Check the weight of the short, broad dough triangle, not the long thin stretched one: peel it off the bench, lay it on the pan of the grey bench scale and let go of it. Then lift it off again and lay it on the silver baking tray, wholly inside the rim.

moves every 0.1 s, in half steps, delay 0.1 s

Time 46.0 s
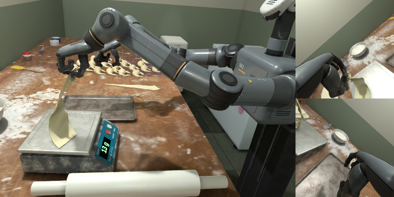C526 R457586507500600500401500484028t517516608i527576609m506544575r487540567e549581553 L443568419483599499599517503000t516463607i524450608m506455564r486457556e554560392

L505548553501506494500
L506552551501504494500
L505556553500504496500
L505556553500504496500
L505558553501504494500
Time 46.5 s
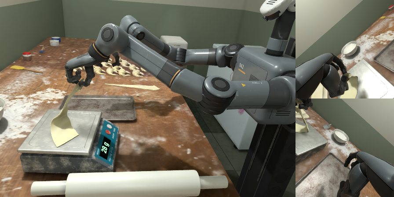C526 R457586507500600500401500484028t517516608i527576609m506544575r487540567e549581553 L445584435489599500599511498000t516463607i524450608m506455564r486457556e553567398

L504560550499504493500
L504560550498504495500
L505560549500502496500
L505560544501502494500
L505560537499502493500
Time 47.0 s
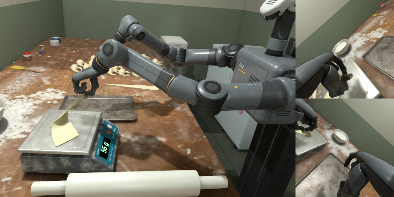C526 R457586507500600500401500484028t517516608i527576609m506544575r487540567e549581553 L446601448495600500600505495000t516463607i524450608m506455564r486457556e552572407

L504556530498502495500e500510525
L504550525500500496500
L504542518
L503534515499500497500
L503526511
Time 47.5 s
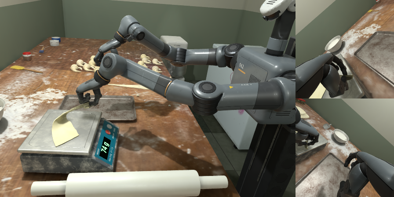C526 R457586507500600500401500484028t517516608i527576609m506544575r487540567e549581553 L447613454499600500600501495000t516463607i524450608m506455564r486457556e553575413

L503514506501500498500
hold
hold
Rt500502500i500498500 L500498500
Ri500497499m500500499r500500499 Lt502498498i500500498m500501502r500501502
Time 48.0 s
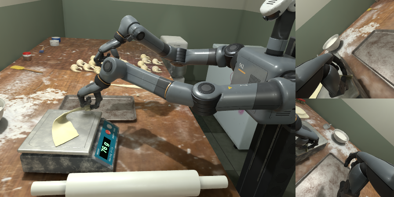C526 R457586507500600500401500484027t517517608i527576609m506544575r487540567e549581553 L447616456500600500600500495000t516463607i524450608m506455564r486457556e553576414

Ri500498500m500499500r500500499 L500498500t501507500i501488500m500500506r500501505
Rm500499500r500500501 L500496500t501515502i502480501m500501510r500502509
Rm500500501r500500501 Lt501514502i502481501m500500509r500501508
Lt500510502i501489501
Rm500501500 L500498500t500504499m500500502r500500502
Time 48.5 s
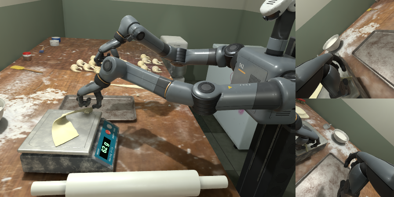C526 R457586507500600500401500484024t517518608i526574609m506543575r487540567e549581553 L447615456500600500600500495017t517476609i526431609m506456574r487460565e553576414

L500494500
L500476500
L504454497
L508438493
L518434485
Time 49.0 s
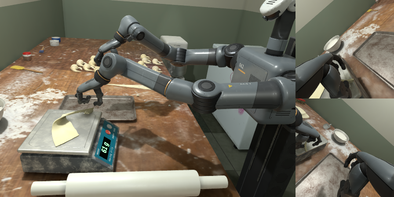C526 R457586507500600500401500484024t517518608i526574609m506544575r487540567e549581553 L448608455500600500600500495020t517479608i526429609m506456575r487460566e552573412

L528440470500498500500
L538452457
L543462446501496498500e511504422
L549468440499494497500
L553472438
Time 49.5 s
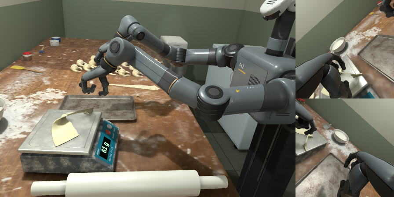C526 R457586507500600500401500484024t517518608i526574609m506544575r487540567e549581553 L458594443499600500600501498020t517479608i526429609m506456575r487460566e555573394

R499500497 L556478435501496498500
R497500480499504502500 L556480431501494498500
R493500459500506504500 L558480427499494497500
R491502438501506507500 L561480426499496497500
R487502424500508509500 L562484425501496498500
